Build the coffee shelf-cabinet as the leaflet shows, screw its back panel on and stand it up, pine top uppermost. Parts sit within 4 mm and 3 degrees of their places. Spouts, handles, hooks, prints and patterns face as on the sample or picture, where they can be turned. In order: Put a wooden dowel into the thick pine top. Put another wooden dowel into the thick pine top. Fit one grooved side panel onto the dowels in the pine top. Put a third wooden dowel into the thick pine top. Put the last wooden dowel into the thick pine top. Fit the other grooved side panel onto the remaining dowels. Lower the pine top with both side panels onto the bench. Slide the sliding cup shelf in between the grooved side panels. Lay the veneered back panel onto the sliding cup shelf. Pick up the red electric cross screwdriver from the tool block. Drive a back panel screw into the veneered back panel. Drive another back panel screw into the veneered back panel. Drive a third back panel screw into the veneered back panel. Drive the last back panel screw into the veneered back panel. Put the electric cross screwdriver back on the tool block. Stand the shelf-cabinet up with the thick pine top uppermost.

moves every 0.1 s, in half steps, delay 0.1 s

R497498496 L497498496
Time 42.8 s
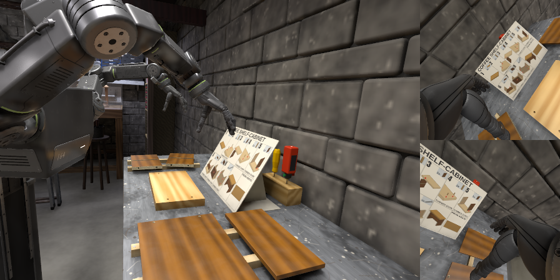C511 R506527422500600500600500504081t513490603i518589604m503590605r489590602l476588586e453473351 L461520528500600500400500496080t513510603i518411604m503410605r489410602l476412586e364487531

hold
Li501500500r500509501l500502501
L498498499m501500500r500536496l502520506
R498500499 Li502500500m502500500r502554473l505545497
Lr502544457l506551473
Lr502520462l504533460
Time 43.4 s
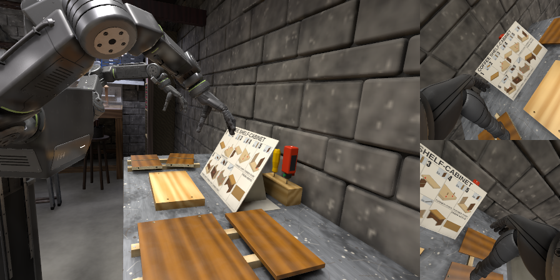C511 R506527422500600500600500504081t513490603i518589604m503590605r489590602l476588586e453473351 L461520528500600500400500496080t513510603i519411604m504410605r489447597l478435591e364487531

hold
L497498496l500500488
Lr500500498l500499496
R497494496 L497494496r500500498l500500498
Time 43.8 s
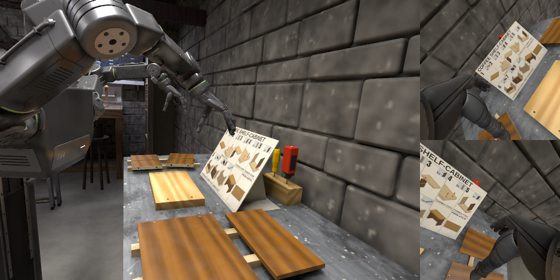C511 R506527422500600500600500504081t513490603i518589604m503590605r489590602l476588586e453473351 L461520528500600500400500496080t513511603i520411604m505410605r491467559l482468552e364487531

R497484496e502486501 L496484498e502486501
R497468496e502470501 L498468499r500500498e502470501
R498450499e501454503 L498450499e502454501
R498438499e499448502 L497438496e504448500
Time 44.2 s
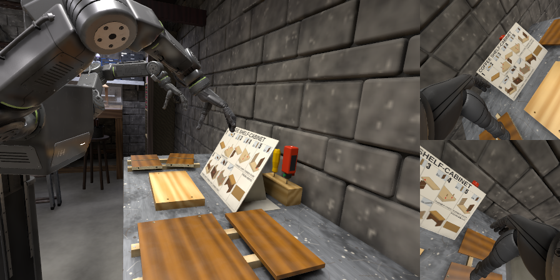C511 R506524422500600500600500504081t513490603i518589604m503590605r489590602l476588586e453471351 L461517528500600500400500496080t513511603i520411604m505410605r491467557l482468550e364485531

R498436499e499446502 L497436496e504448500
R497442496e499448502 L497442496e502448501
R497448496e500450500 L498446499e502450501
R497450496e502450501 L498448499e502450501
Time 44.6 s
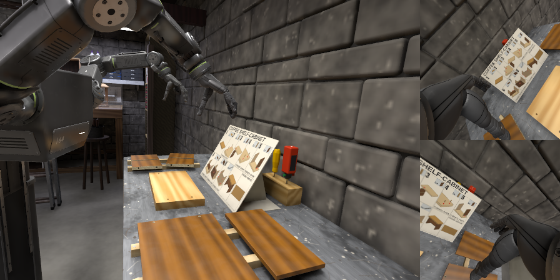C511 R506513422500600500600500504081t513490603i518589604m503590605r489590602l476588586e452462351 L461506528500600500400500496080t513511603i520411604m505410605r491467556l482468550e364476530

R498446499e502450501 L498446499e502448501
R498448499e501448503 L497448496e502448501
R498446499e501448503 L497446496e502448501
R497448496e502448501 L497446496e502448501
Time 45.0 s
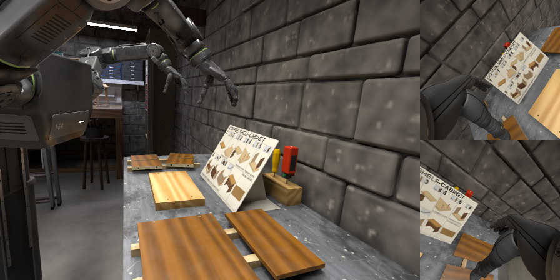C511 R506504422500600500600500504081t513490603i518589604m503590605r489590602l476588586e453453351 L461497528500600500400500496080t513511603i520411604m505410605r491467556l482468550e364467530

R497448496e502448501 L496448498e502448501
R497458496e504452502 L496458498e500448500
R497474496e504466502 L496474498e500464500
R496488498
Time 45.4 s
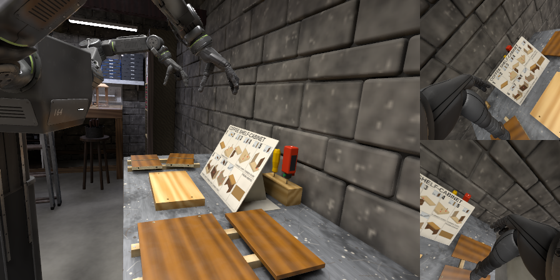C511 R506496422500600500600500504081t513490603i518589604m503590605r489590602l476588586e453444351 L461489528500600500400500496080t513511603i520411604m505410605r491467556l482468550e364458530

L499496497
L499496497
hold
hold
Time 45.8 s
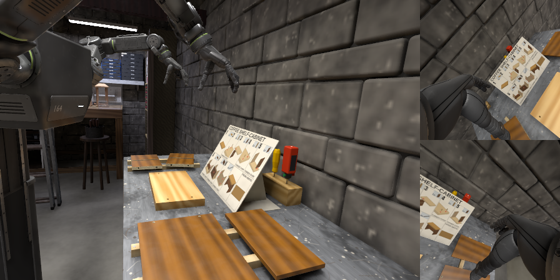C511 R506496423500600500600500504081t513490603i518589604m503590605r489590602l476588586e453442351 L461489528500600500400500496080t513511603i520411604m505410605r491467556l482468550e364455531

R497498496 L496500498i500501500
R496500491506508501500 L497514505501498498500t500494501i500509501m500506500
R491506482512518504500 L497534514501496498500t500489501i500514501m500512500
R487510468520530506500 L497562528501494498500t500489501i500514501m500512500
R483516459525540509500 L497584537501492498500t500488500i500512500m500512500
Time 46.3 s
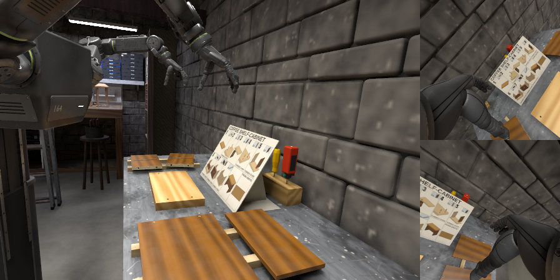C511 R506496422499600503600501500081t513490603i518589604m503590605r489590602l476588586e453442350 L461491529500600500400500495074t513505604i520420605m505416605r491467556l482468550e363456531

R481520450531548510500 L496602546501490498500t500488500i500511500m500512500
R478524443533552510500 L496612550501488498500t500488500i500510500m500512500
R477528436535554511500 L497616553501488498500t500487500i500512500m500512500
R474532432534554513500 L497618553501488498500t500489500i500506500m500512500
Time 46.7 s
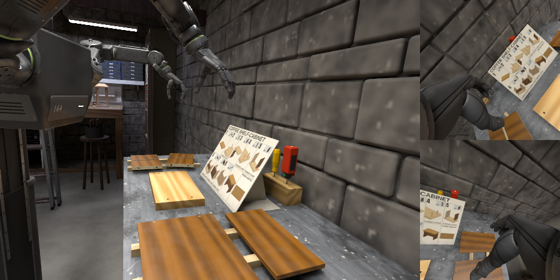C511 R503499415497598520596508475081t513490603i518589604m503590605r489590602l476588586e451443342 L461508537501600500401501489045t513490605i520434606m505432605r491467556l482468550e362459532

R474534428534554513500 L496616555501488498500t500491500i500506500m500505500
R474536425532554512500e478516430 L496616555501488498500t500497500m500504500
R472538420532554512500e473520427 L495618554504488497500t500501500i500502500m500501500
R471538417534554513500e468526422 L496618555504488497500t500495499i500504499m500505499r500499499l500499499
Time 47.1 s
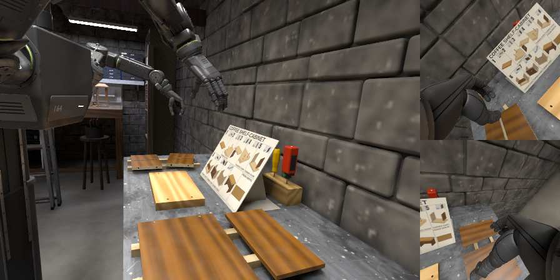C511 R499505403500591541583523448081t513490603i518589604m503590605r489590602l476588586e449446329 L461528547502600500402502483025t513479605i520443606m505441605r491467556l482468550e366463534

R468542414535554511500 L496618555504488497500t500498500i500500499m500501500
R468544411535554511500 L496616555501488498500i500499500
R467546408533554510500 L496618555501486498500l501500501
R466546405532554512500 L495616556501486498500
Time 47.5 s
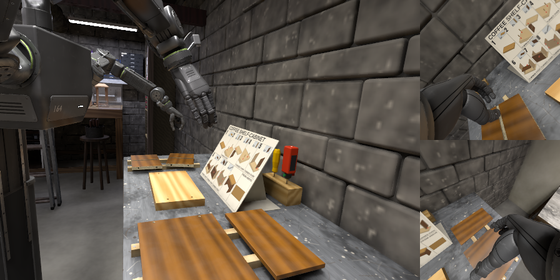C511 R495512390511581557561540432081t513490603i518589604m503590605r489590602l476588586e442451315 L461549556504600501403504476021t513478604i520444605m505444605r492466555l482467549e373469538

R464548405532554512500 L496612555502488496500
R464550405534554513500 L496602550503490499500
R462552401534554513500 L497582541503492499500
R461552398534554513500 L498560530503492499500
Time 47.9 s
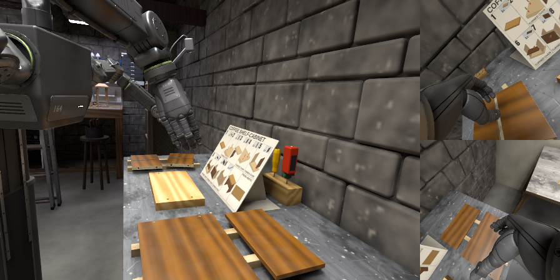C511 R490520374526570567533558426081t513490603i518589604m503590605r489590602l476588586e432463299 L460569565505600501405505469022t513478605i520443605m505443605r492466555l482467550e380480541

R460552395535554511500e392606430 L499534520
R458552395533554510500e385606444
R459552393532554512500
R457552392532554512500
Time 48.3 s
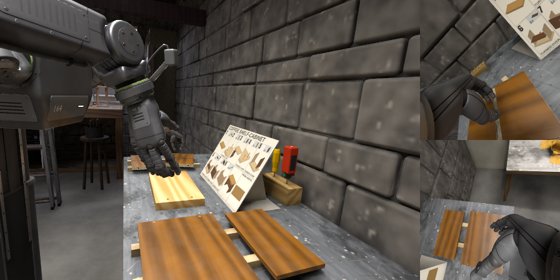C511 R484529356543558569506575434081t513490603i518589604m503590605r489590602l476588586e414480286 L460577569505600502406505466022t513478605i520443605m505443605r492466555l482467550e384485542

R457552392534554513500
R455552393533554510500e371568500
R455550395533552510500e382554510
R458546404528550510500e400542515
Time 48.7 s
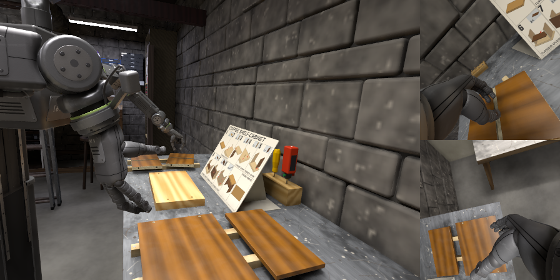C511 R477538337561548563481586453081t513490603i518589604m503590605r489590602l476588586e391495283 L460577569505600502406505466022t513478605i520443605m505443605r492466555l482467550e384485542

R465536421525540509500
R472528440517530507500
R485516465510518503500
R493506483504508502500
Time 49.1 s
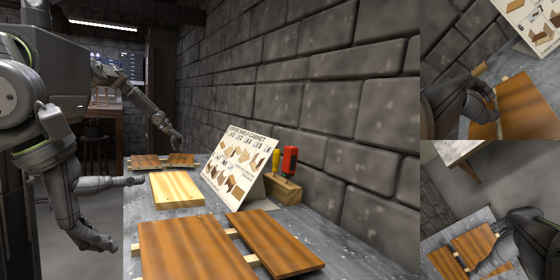C511 R471544323574542553467591474081t513490603i518589604m503590605r489590602l476588586e375501286 L460577569505600502406505466022t513478605i520443605m505443605r492466555l482467550e384485542

hold
hold
hold
hold
hold
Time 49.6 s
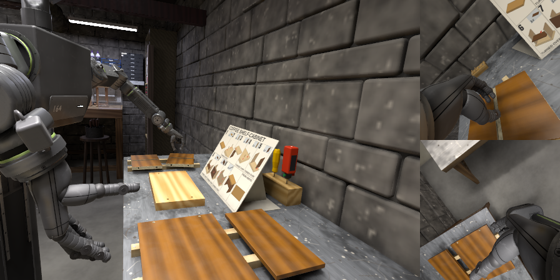C511 R471545320575542551465591476081t513490603i518589604m503590605r489590602l476588586e374502286 L460577570505600502406505466022t513478605i520443605m505443605r492466555l482467550e384485542

L496496498
hold
hold
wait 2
B500505496
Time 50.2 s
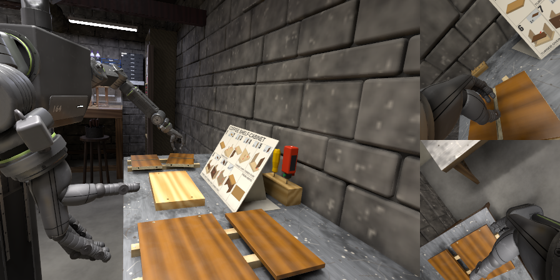C511 R471545320575542551465591476081t513490603i518589604m503590605r489590602l476588586e374502286 L460577569505600502406505466022t513478605i520443605m505443605r492466555l482467550e384485542

B499514490
B499525483
B499535476
B499544470
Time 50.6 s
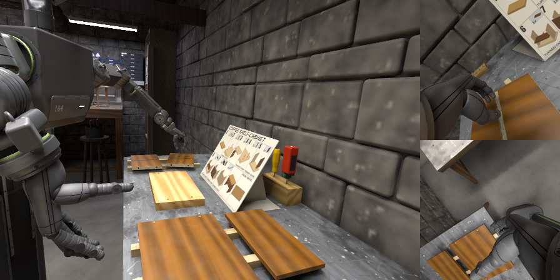C511 R467546323577542548464591478081t513490603i518589604m503590605r489590602l476588586e370502291 L465576572505600502405505469022t513478605i520443605m505443605r492466555l482467550e387485547

B498551465
B498557461
B499561457
B499565455
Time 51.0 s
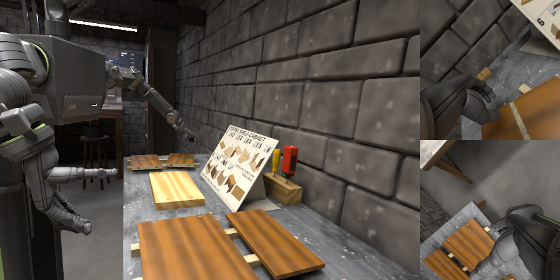C511 R456545336582542540462591482081t513490603i518589604m503590605r489590602l476588586e357502313 L480577584505600501402505479022t513478605i520443605m505443605r492466555l482467550e399485565

B499566454
B499566454
B499563456
B498559459
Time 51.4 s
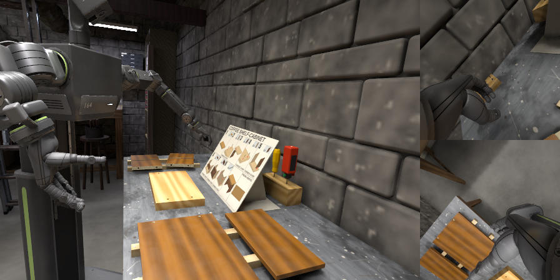C511 R444545354586542529460591487081t513490603i518589604m503590605r489590602l476588586e343502343 L501577596505600500400505493022t513478605i520443605m505443605r492466555l482467550e418485587

B498553463
B499547467
B499539473
B499530479
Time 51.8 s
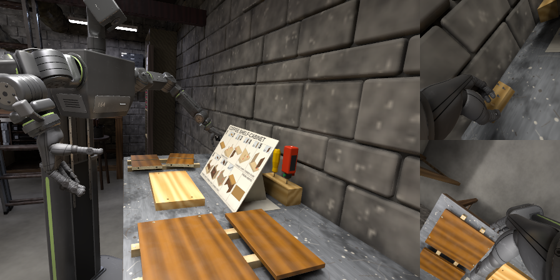C511 R437545368589542519459591491081t513490603i518589604m503590605r489590602l476588586e335502369 L519577604505600500400505503022t513478605i520443605m505443605r492466555l482467550e436485604

B499519486
B499509494
hold
hold
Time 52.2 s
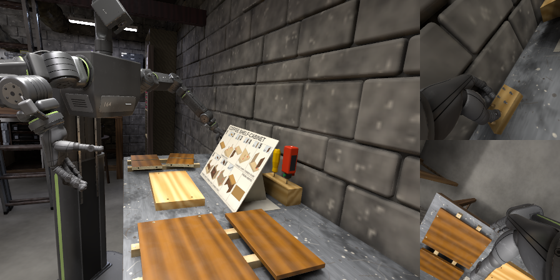C511 R435545373589542516459591492081t513490603i518589604m503590605r489590602l476588586e332502380 L525577606505600500400505507022t513478605i520443605m505443605r492466555l482467550e444485610

hold
hold
hold
hold
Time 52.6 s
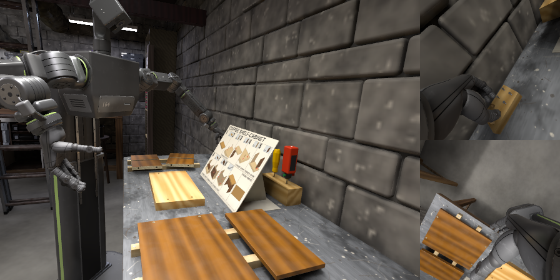C511 R435545373589542516459591492081t513490603i518589604m503590605r489590602l476588586e332502380 L525577605505600500400505506022t513478605i520443605m505443605r492466555l482467550e444485610

hold
hold
L499500502500492500500
L503502506500482500500
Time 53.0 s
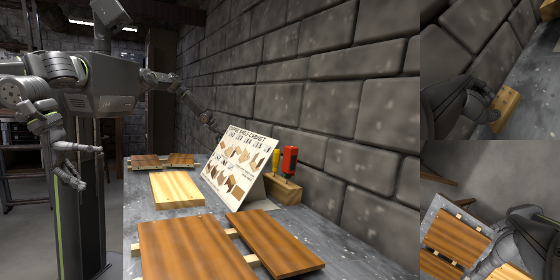C511 R435545373589542516459591492081t513490603i518589604m503590605r489590602l476588586e332502380 L525577605505600500400505506022t513478605i520443605m505443605r492466555l482467550e444485610

L509506514500470500500
L516508522500458500500
L522510532500450500500
L527510539501444498500
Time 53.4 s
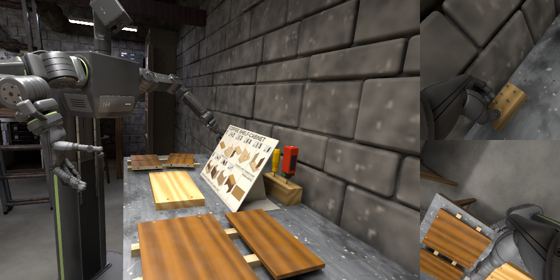C511 R435545373589542516459591492081t513490603i518589604m503590605r489590602l476588586e332502380 L526578608505600500401505488022t513478605i520443605m505443605r492466555l482467550e444487610

L527512543501442498500
L528514546501442498500
L528514542500446500500
L524514535500450500500
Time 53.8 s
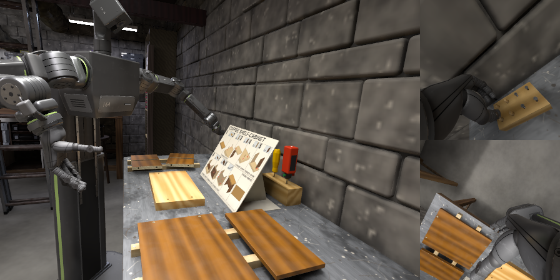C511 R435545373589542516459591492081t513490603i518589604m503590605r489590602l476588586e332502380 L531581615505600502411505455022t513478605i520443605m505443605r492466555l482467550e448492609

L517512527500460500500
L510510519500470500500
L505506512502482501500
hold
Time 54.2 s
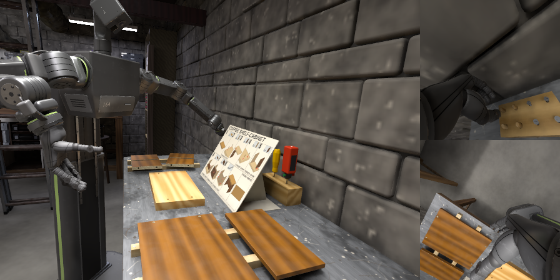C511 R435545373589542516459591492081t513490603i518589604m503590605r489590602l476588586e332502380 L535583620504600503423505436022t513478605i520443605m505443605r492466555l482467550e453496606

hold
L498498499
hold
L498500499
L498514499
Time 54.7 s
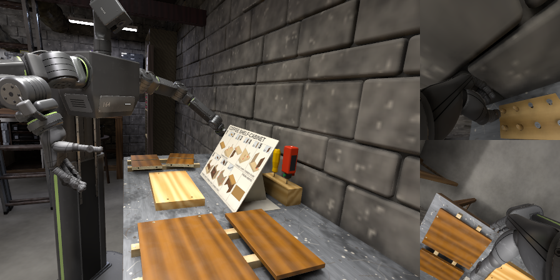C511 R435545373589542516459591492081t513490603i518589604m503590605r489590602l476588586e332502380 L535583620503600504425505434022t513478605i520443605m505443605r492466555l482467550e453497605

L497532501
L497540501
L497538501
L498534499
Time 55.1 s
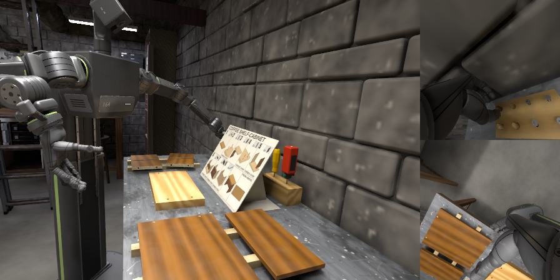C511 R435545373589542517459591492081t513490603i518589604m503590605r489590602l476588586e332502380 L535588620503600503425505434022t513478605i520443605m505443605r492466555l482467550e455500604

L497530501501500498500
L496520498
hold
hold
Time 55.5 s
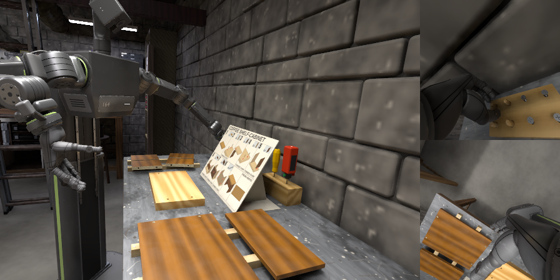C511 R434545372589542517459591492081t513490603i518589604m503590605r489590602l476588586e332502380 L534592620504600504425505434021t513477604i520443605m505443605r492466555l482467550e456503603

hold
hold
L501508503t500503501
L501502503
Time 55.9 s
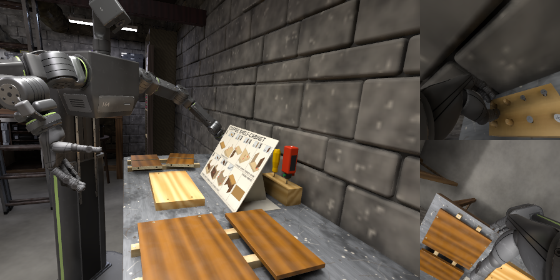C511 R434545372589542517459591492081t513490603i518589604m503590605r489590602l476588586e332502380 L534592620504600504425505434020t513476604i520443605m505443605r492466555l482467550e456503603

L501496503
Lt499503501
L499496502t499503500
hold
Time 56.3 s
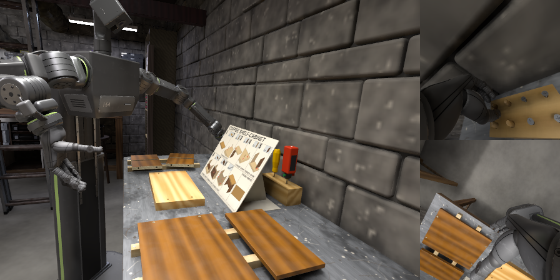C511 R435545373589542516459591492081t513490603i518589604m503590605r489590602l476588586e332502380 L535592620504600504425505435022t513478605i520443605m505443605r492466555l482467550e456502603

hold
Lt500499500
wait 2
Lt500494500i500505500m500505500
hold
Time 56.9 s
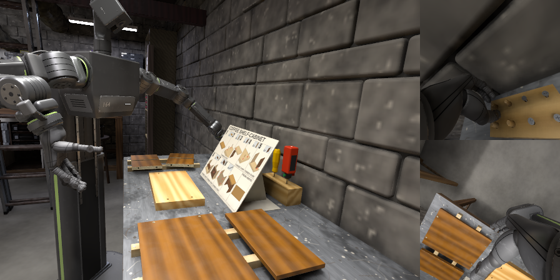C511 R435545373589542516459591492081t513490603i518589604m503590605r489590602l476588586e332502380 L535592620504600504425505434023t512479605i520443605m505443605r492466555l482467550e456502603

Lt500494500i500506500m500505500
Lt500495500i500506500m500505500
Lt500495500i500506500m500505500
Lt500497499i500502499m500502499
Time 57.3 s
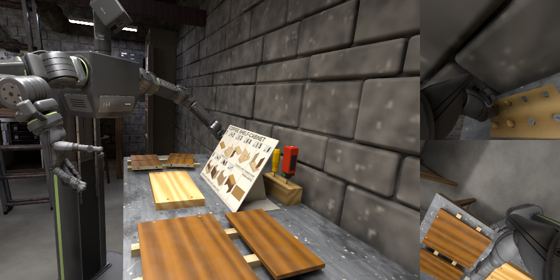C511 R435545373589542516459591492081t513490603i518589604m503590605r489590602l476588586e332502380 L535592620504600504425505434010t512472605i520450606m505449606r492466555l482467550e456502603

Lt501492497i499504498m500504498r500500498l500500498
Lt501492497i499504498m500504498
Lr500500497l500500498
Ll500500498
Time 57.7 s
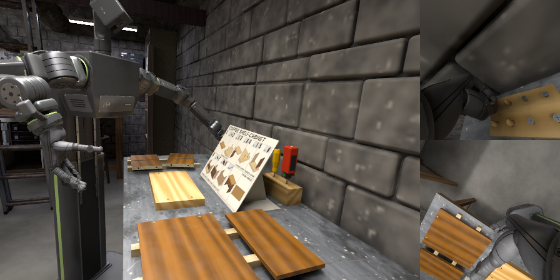C511 R435545373589542516459591492081t513490603i518589604m503590605r489590602l476588586e332502380 L535592620504600504425505434001t513467603i519454604m505453604r492466554l482467549e456502603

Li500503500r500500498
Lr500500498l501500498
Lr500500498
hold
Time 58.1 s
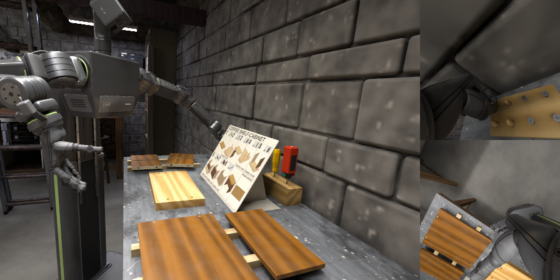C511 R435545373589542516459591492081t513490603i518589604m503590605r489590602l476588586e332502380 L535592620504600504425505434001t513467603i520454605m505454604r492466551l482467547e456502603

Lr500499498l500500498
hold
hold
hold
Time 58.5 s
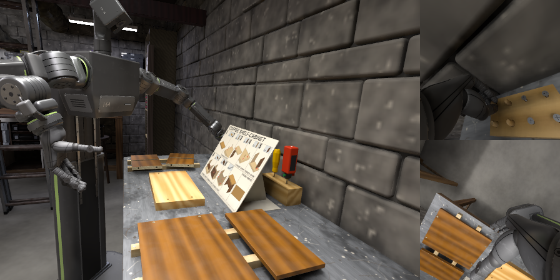C511 R435545373589542516459591492081t513490603i518589604m503590605r489590602l476588586e332502380 L535592620504600504425505434001t513467603i520455605m505454604r492465549l482467545e456502603

hold
hold
L498492499
L498482499
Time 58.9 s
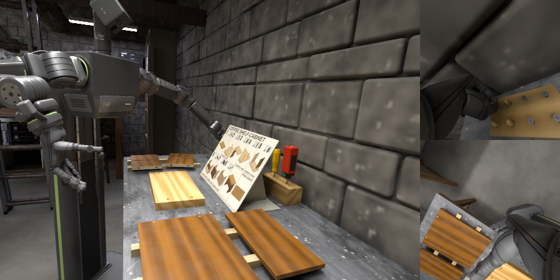C511 R435545373589542516459591492081t513490603i518589604m503590605r489590602l476588586e332502380 L535592620504600504425505434001t513467603i520455605m505454604r492465549l482467544e456502603

L498470499
L498462499
L491454491498506499500
L479448471500516500500
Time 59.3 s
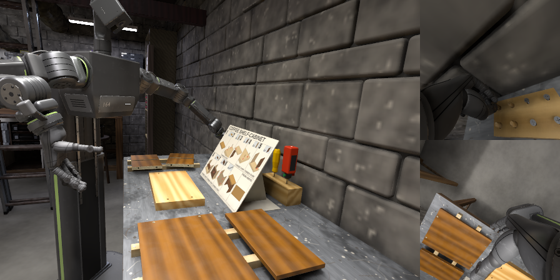C511 R435545373589542516459591492081t513490603i518589604m503590605r489590602l476588586e332502380 L535588620504600504425506434000t513466603i520455605m505454604r492465549l482467544e455500604

L461446446500530500500
L443448418500544500500
L430454400500552500500
L425460389497556501500
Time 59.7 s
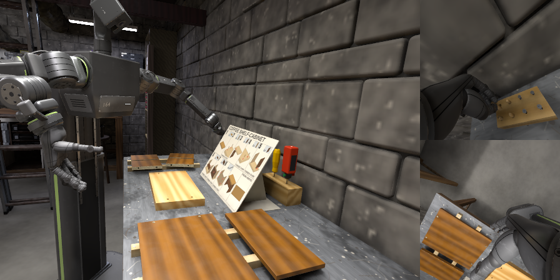C511 R435545373589542516459591492081t513490603i518589604m503590605r489590602l476588586e332502380 L530579613505600504416506446000t513466603i520455605m505454604r492465549l482467544e448491609

L424468381497554501500
L426476378497552501500e460468513
L429484377499548502500
L433488374499546502500
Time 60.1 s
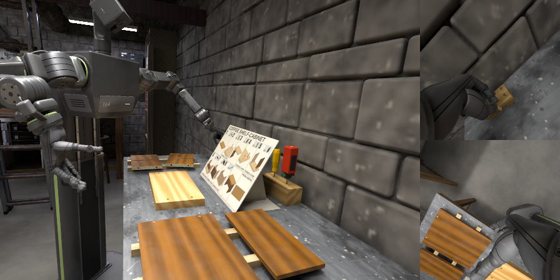C511 R435545373589542516459591492081t513490603i518589604m503590605r489590602l476588586e332502380 L517573593506600502403506475000t513466603i520455605m505454604r492465549l482467544e440483612

L436494372499544502500
L440496369499542502500
L444500369497542501500
L448502367497540501500
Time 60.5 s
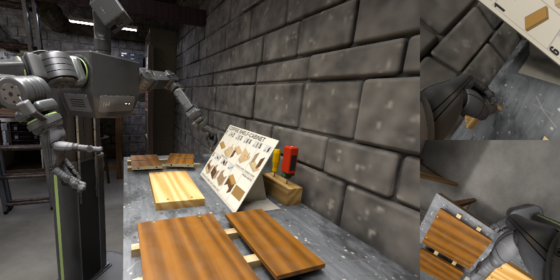C511 R434545373589542516459591492081t513490603i518589604m503590605r489590602l476588586e332501380 L506571571506600501400506501000t513466603i520455605m505454604r492465549l482467544e438482612

L452506367497538501500
L458508365499536502500
L462510365500534500500
L465510364500532500500
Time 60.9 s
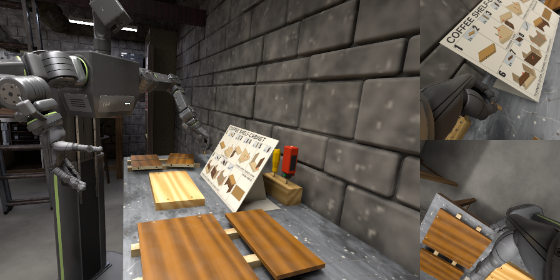C511 R434545373589542516459591492081t513490603i518589604m503590605r489590602l476588586e332501380 L498572548505600499403505524000t513466603i520455605m505454604r492465549l482467544e444488610

L469512364500532500500
L472514364497530501500
L477514364498530499500
L479516363498528499500e574582419
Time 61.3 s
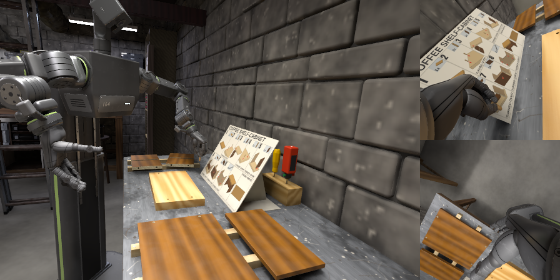C511 R435545373589542516459591492081t513490603i518589604m503590605r489590602l476588586e332501380 L493574524505600499409505542000t513466603i520455605m505454604r492465549l482467544e456501603

L482516362500528500500e573576407
L485518361500526500500e571570399
L489518361500526500500
L491518362498526499500
